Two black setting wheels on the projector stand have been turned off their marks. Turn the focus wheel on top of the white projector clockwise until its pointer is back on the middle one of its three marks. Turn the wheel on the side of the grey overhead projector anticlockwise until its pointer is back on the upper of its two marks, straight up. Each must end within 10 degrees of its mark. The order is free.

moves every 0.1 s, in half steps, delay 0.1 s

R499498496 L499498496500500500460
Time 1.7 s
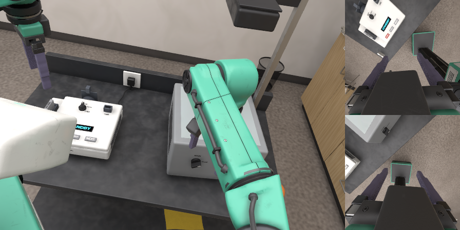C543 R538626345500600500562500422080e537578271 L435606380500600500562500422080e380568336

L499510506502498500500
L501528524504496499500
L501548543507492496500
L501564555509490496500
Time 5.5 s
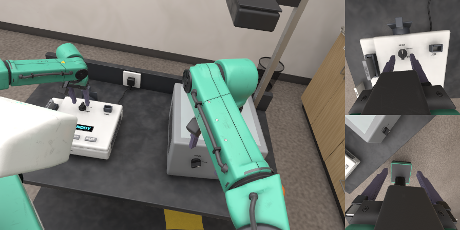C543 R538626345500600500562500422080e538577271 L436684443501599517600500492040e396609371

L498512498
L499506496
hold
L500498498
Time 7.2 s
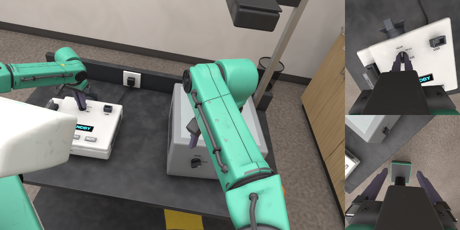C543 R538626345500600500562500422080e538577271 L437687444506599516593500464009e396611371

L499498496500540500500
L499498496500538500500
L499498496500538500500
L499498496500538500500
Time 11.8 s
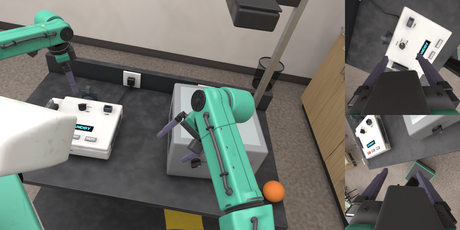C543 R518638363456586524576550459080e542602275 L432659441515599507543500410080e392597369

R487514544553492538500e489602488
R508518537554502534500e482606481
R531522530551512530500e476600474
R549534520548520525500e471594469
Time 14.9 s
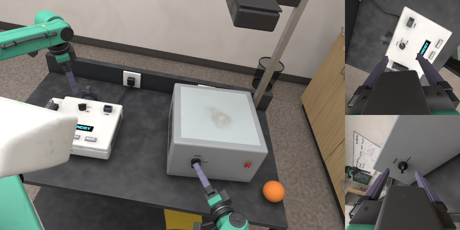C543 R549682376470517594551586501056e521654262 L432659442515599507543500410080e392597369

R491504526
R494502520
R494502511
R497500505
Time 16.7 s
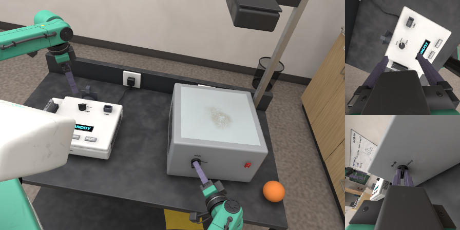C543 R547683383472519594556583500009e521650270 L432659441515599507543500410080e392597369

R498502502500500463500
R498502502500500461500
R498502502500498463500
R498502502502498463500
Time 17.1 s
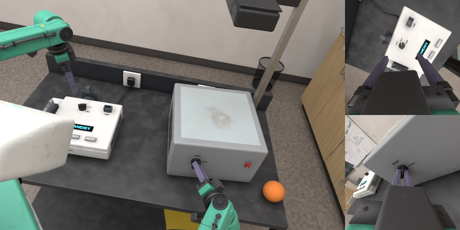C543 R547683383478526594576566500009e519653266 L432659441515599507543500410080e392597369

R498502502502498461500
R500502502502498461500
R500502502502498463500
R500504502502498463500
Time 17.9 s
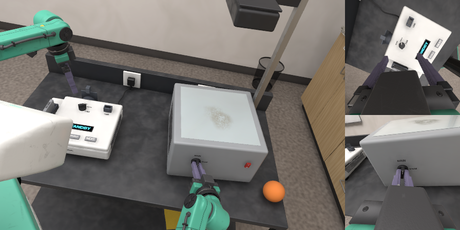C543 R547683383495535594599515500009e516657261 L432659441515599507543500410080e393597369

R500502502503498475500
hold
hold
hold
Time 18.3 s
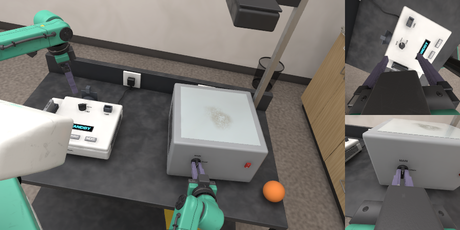C543 R547683383500535594600501500009e514659260 L432659441515599507543500410080e393597369

R502500500500500500500
hold
hold
hold
R500498498
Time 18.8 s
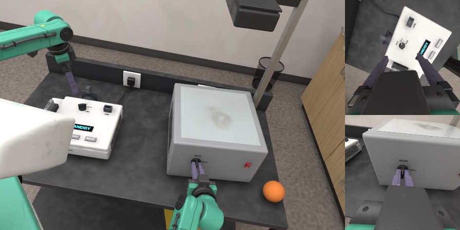C543 R547683383500535594600501500009e514659260 L432659441515599507543500410080e392597369

hold
hold
hold
R500498498500500500515
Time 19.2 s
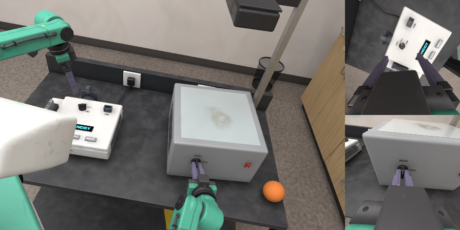C543 R547683383500535594600501499009e513659260 L432659441515599507543500410080e392597369

hold
hold
hold
R500496490500498500540
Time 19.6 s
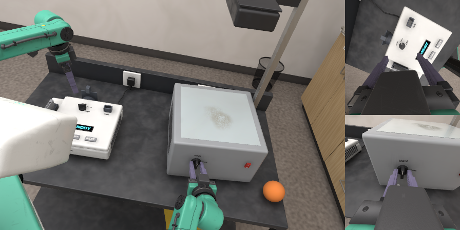C543 R547683383500535594600501499024e513659260 L432659442515599507543500410080e392597369

R501490467502498498540
R500482443502498500526
R499472416
R500464402
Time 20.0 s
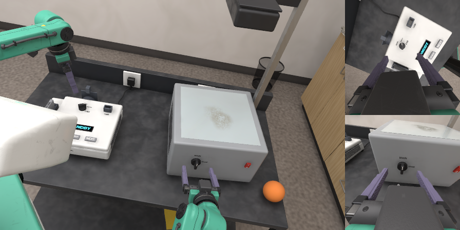C543 R547680375499534594600501500080e513661254 L432659442515599507543500410080e392597369

R500464404
R500468420
R499482455
hold
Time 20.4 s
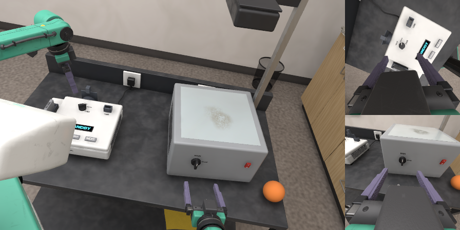C543 R547674356500534594600501500080e513662236 L432659441515599507543500410080e392597369

hold
L500498498
R499498496
hold
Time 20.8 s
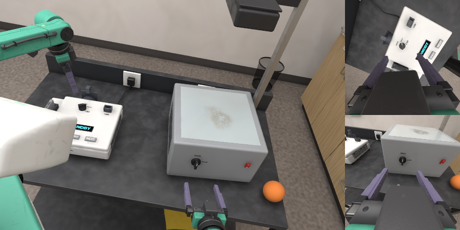C543 R547674357499534594600501501080e513662234 L432659442515599507543500410080e392597369

hold
hold
hold
hold
hold
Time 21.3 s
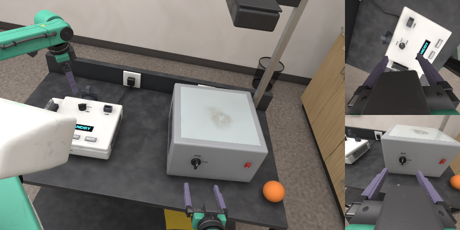C543 R547674356499534594600501501080e513662234 L432659441515599507543500410080e392597369

hold
hold
hold
hold
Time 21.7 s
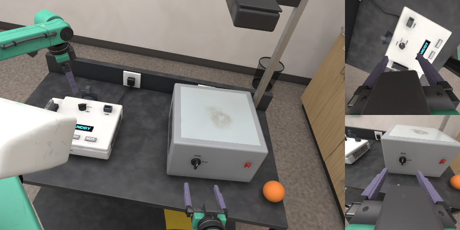C543 R547674356499534594600501501080e513662234 L432659441515599507543500410080e392597369

hold
hold
hold
hold
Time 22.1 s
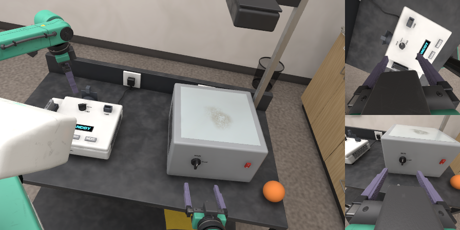C543 R547674356499534594600501501080e513662234 L432659441515599507543500410080e392597369

done
